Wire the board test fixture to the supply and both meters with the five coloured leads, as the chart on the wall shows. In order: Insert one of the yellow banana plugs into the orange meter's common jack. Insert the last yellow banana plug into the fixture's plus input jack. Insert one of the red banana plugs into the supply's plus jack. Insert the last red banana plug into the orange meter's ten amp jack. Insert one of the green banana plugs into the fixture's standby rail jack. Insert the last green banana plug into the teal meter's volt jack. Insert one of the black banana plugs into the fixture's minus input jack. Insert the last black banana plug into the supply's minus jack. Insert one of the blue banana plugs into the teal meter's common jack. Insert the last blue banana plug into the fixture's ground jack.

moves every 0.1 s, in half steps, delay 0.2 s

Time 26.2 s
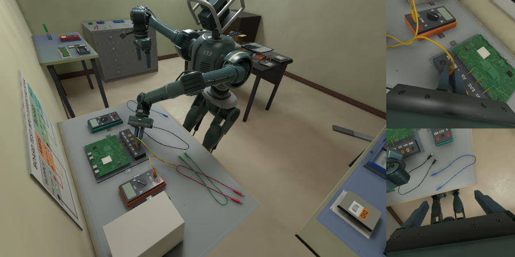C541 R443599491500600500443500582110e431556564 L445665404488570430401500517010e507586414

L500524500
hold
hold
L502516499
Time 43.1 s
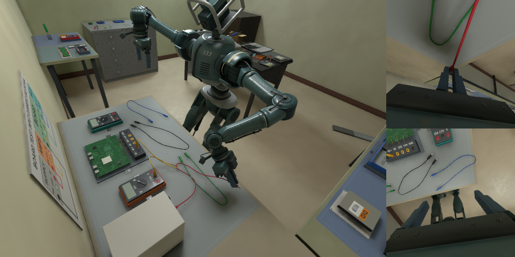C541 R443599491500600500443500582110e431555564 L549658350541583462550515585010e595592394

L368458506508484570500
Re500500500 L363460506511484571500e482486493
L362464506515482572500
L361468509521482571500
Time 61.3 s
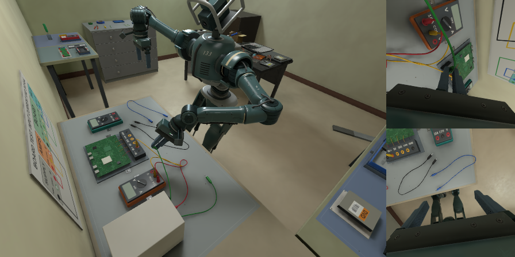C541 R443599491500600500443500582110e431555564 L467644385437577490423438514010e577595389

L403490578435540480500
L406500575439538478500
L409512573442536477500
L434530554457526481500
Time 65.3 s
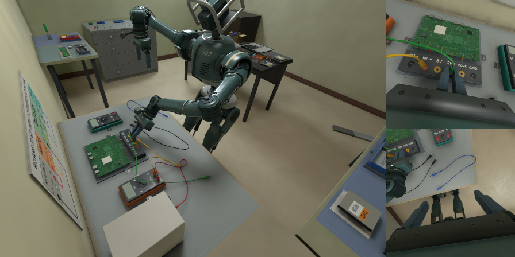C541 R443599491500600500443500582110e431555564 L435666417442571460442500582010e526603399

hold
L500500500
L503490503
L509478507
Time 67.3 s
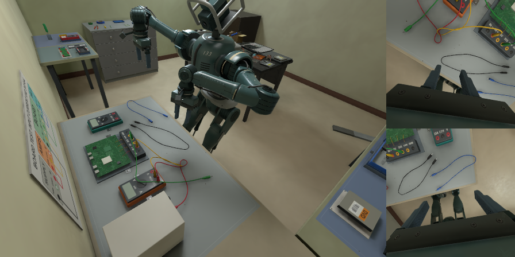C541 R443599491500600500443500582110e431555564 L500630412494599491415499552046e572584388

hold
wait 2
B500502501
B501505503
L500500500 B501509506
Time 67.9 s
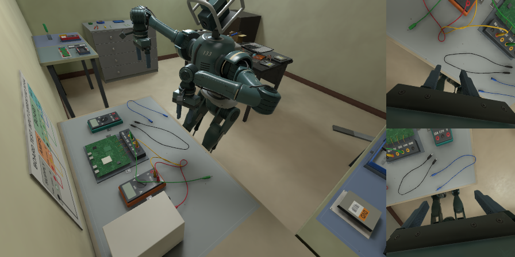C541 R443599491500600500443500582110e431555564 L500630411495599491414500551046e573584388

B501512508
B502516510
B503519512
B503522514
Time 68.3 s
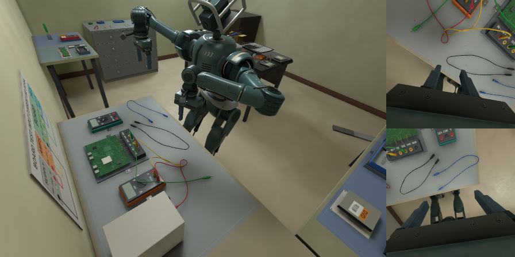C541 R446599485500600500442500581110e433555556 L505630407495599491413500550046e578584384

B503525516
B503528518
B503530519
B503532520
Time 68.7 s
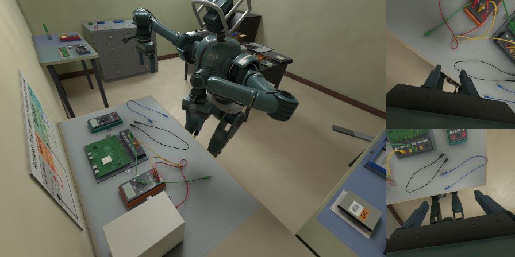C541 R451599473500600500439500579110e435555546 L513630398495599491411500546046e586584379

B503534522
B504535523
B504537524
B504538524
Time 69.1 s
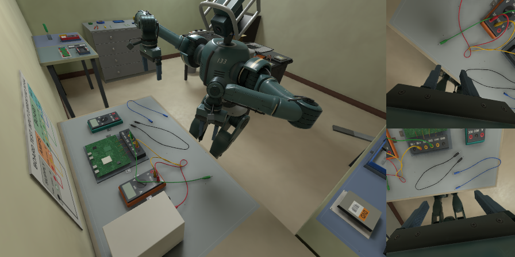C541 R463599453500600500433500574110e442555521 L530630382496599491408500540046e606584367

B504538524
B504538525
L500500500 B504538525
B504538524
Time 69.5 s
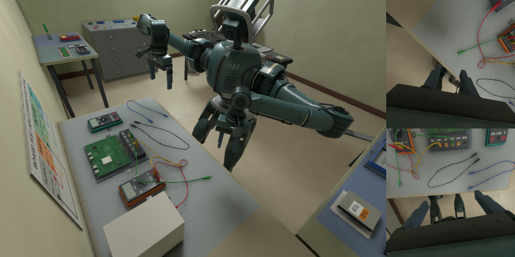C541 R474599435500600500428500570110e449555505 L546630368497599490406500534046e621584360

B504537523
B504536523
B504535522
B503533521
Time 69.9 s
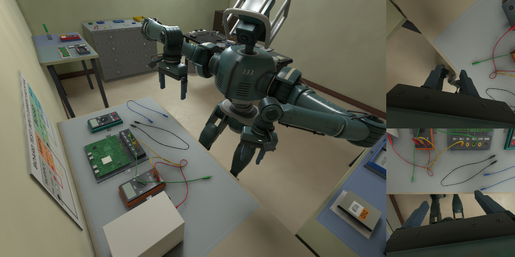C541 R489599415500600500423500564110e458555483 L565630354497599490404500527046e641584351

B503531520
B503528519
B503525517
B503523515
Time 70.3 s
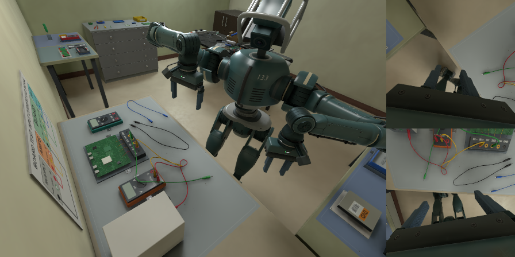C541 R503599399500600500419500559110e468555465 L583630343498599490402500520046e659584345

B503520512
B502517510
B501513509
B501510507
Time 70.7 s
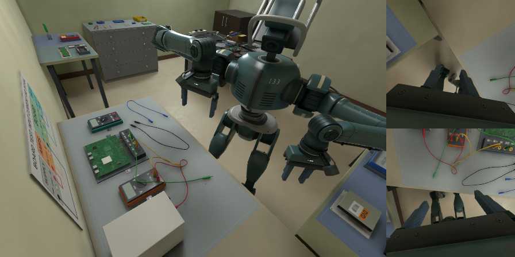C541 R514599388500600500417500555110e475555452 L596630336498599490401500516046e672584342

B501507504
hold
hold
hold
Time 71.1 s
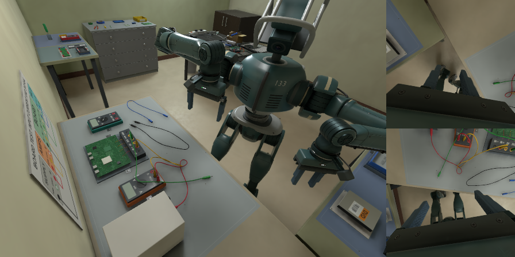C541 R519599384500600500415500553110e479555446 L602630333499599490401500514046e678584340

R503518497502506495500
R509542490505514487460
R514574481510522476460
R517600473514532466460
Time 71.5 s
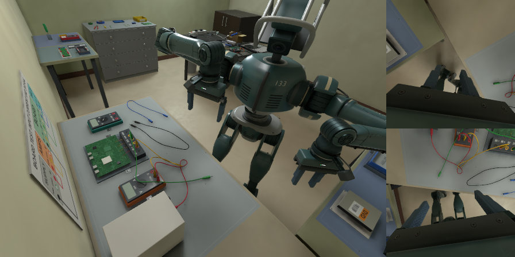C541 R519600383502600501416501555110e479556446 L602630333499599490401500514046e678584340

R520618470519538462460e485568474
R522622469521538463460e489572470
R524622468526538463466e495582463
R524622468527536462500e501584462
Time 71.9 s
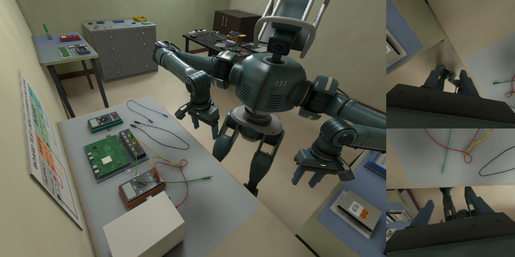C541 R523624377529595509436512576075e475572439 L602630333499599490401500514046e678584340

R522622469530534463500
R520618470532532467500
R516608476526524474500
R511592485517516484500
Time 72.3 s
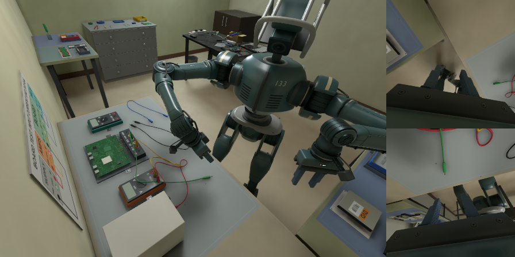C541 R528651370558580518462507592045e477593430 L602630333499599490401500514046e678584340

R506564493508508492500
R501540497
R499522498
R500510500
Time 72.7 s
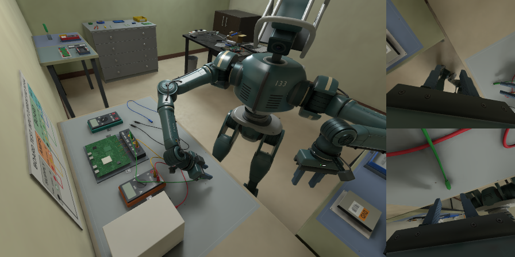C541 R531667368568570520472500596045e481603426 L602630333499599490401500514046e678584340

R500502500
hold
hold
R500502500500502500475
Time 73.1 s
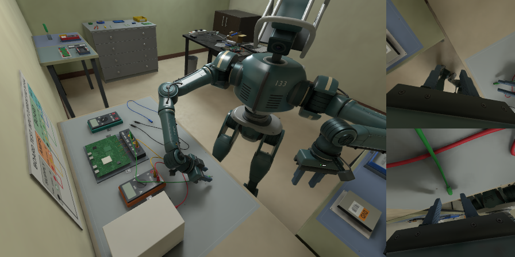C541 R531670367568571520472500596045e481605426 L602630333499599490401500514046e678584340

R498506501
R498510501
R498510501502502499500
R501510502
R501510502500502500500
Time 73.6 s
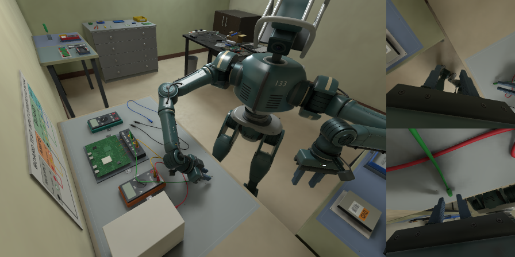C541 R530672367568571519473500596024e481605426 L602630333499599490401500514046e678584340

R500510500
R498510501
R500510500
R500510500
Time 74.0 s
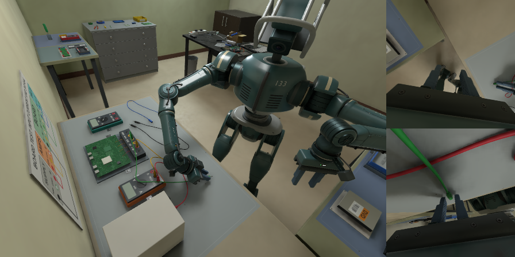C541 R530674368569570519474500597020e481607426 L602630333499599490401500514046e678584340

R500510500
R500500500
hold
hold
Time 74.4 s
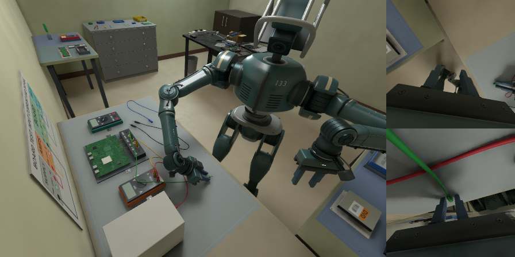C541 R530675368569570519474500597020e482608426 L603630333499599490401500514046e678584340

hold
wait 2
R502500499500500500479
hold
hold
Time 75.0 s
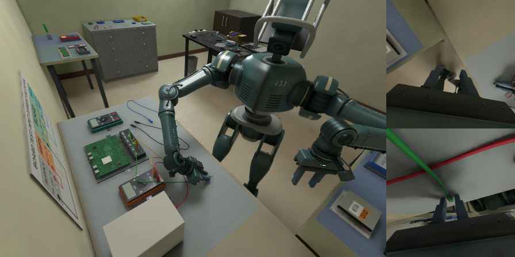C541 R530675368568571519474500597020e482607426 L602630333499599490401500514046e678584340

hold
hold
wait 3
R500486500
R497468499
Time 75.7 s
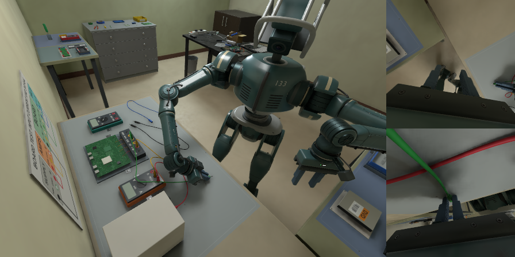C541 R530675368568570519474500597010e482607426 L602630333499599490401500514046e678584340

R491442493498500505500
R480420489496500510500
R458406479493500520500
R437402468491500530500
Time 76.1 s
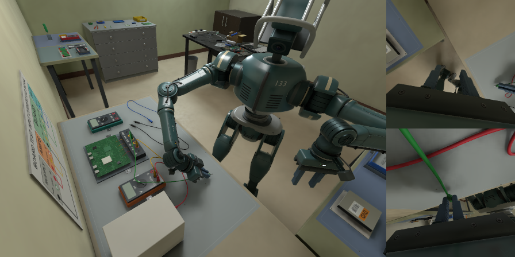C541 R530668367567572518474500597010e480604427 L602630333499599490401500514046e678584340

R418408461488498538500e504418494
R407416455485498541500e511420491
R397426452484498544500
R388434452483498546500
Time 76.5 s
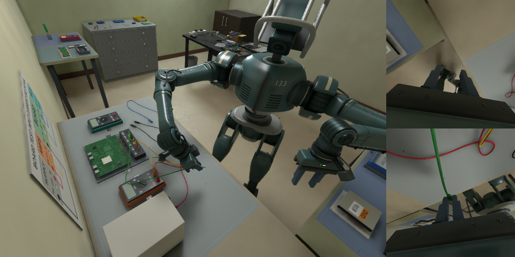C541 R517647361551585513473502596010e479588427 L602630333499599490401500514046e678583340

R381442455483498548500
R375448466484498550500
R368462491484498550500
R364476518483498548500
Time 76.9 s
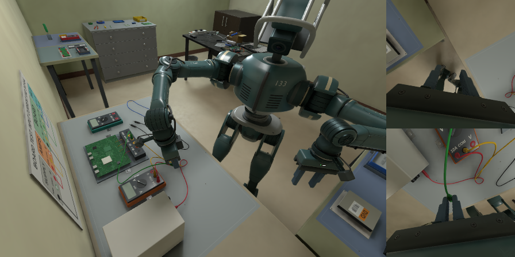C541 R492632350519598501471504596010e483575425 L602630333499599490401500514046e678584340

R371490550486498545500e463474577
R384500571489500540500e459480593
R397508585490500533500e460492600
R405514593492500527500
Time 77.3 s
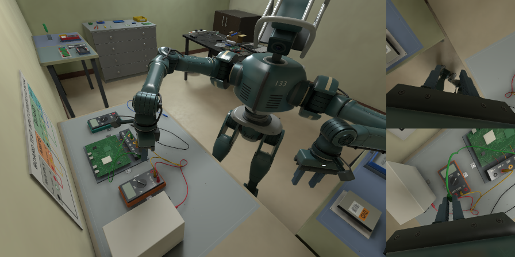C541 R461626356479597489468504595010e476568440 L602630333499599490401500514046e678584340

R412516600493498525500
R416518605494500522500
R421518605495500519500
R423520604497500519500
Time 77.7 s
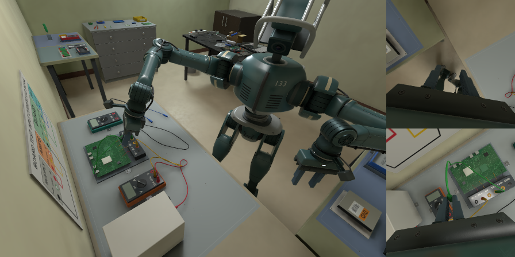C541 R442629374462591483466503594010e471569458 L602630333499599490401500514046e678584340

R423520606497500519500
R424520608496500517500
R427520609495500515500e514560600
R429522610497500514500e523560595
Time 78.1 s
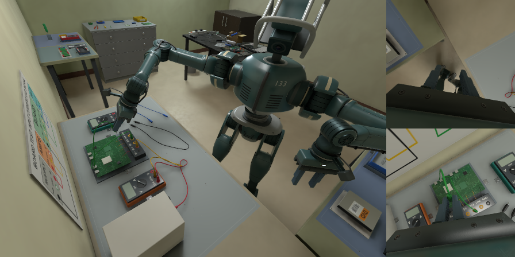C541 R423634400448583479466502594010e469580487 L602630333499599490401500514046e678584340

R433524613497500514500
R437526613497500512500
R442528616498502510500
R448530618498502510500
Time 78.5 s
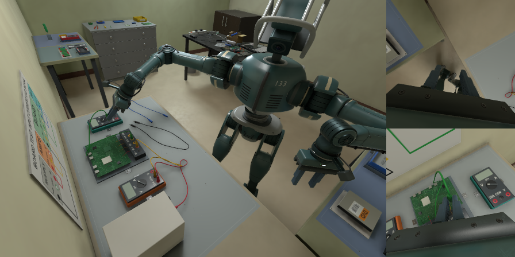C541 R408638424440576477465501594010e476592507 L602630333499599490401500514046e678584340

R455528619499500509500
R462528620499500507500e548536556
R474530613e546536548
R486536599e540528537
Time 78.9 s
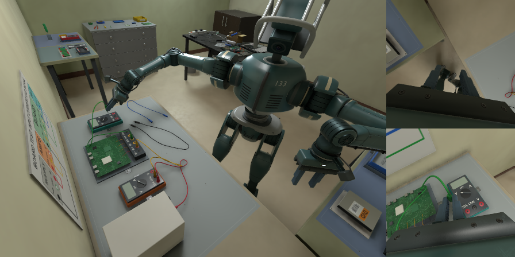C541 R398644447435572476465500594010e483597517 L602630333499599490401500514046e678584340

R495542565
R498546531
R499538509e495488498
R501524502e495484498
